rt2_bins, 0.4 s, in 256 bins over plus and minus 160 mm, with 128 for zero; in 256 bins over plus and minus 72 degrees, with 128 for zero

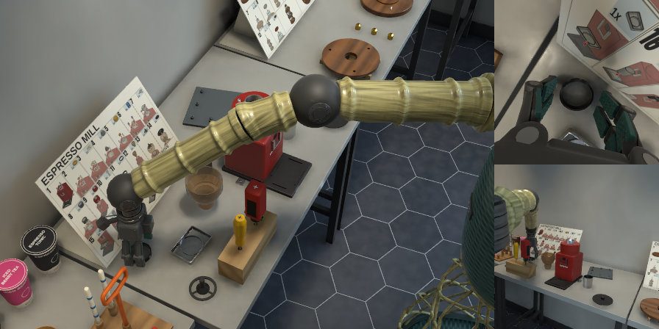R 969 97 30, 0 -1 -100, 10 -100 1, 75. Base. Camera 485 972 1452, 14 -64 -75, -98 -21 0

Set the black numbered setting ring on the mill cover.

0 128 128 122 128 128 128 85 128 128 128
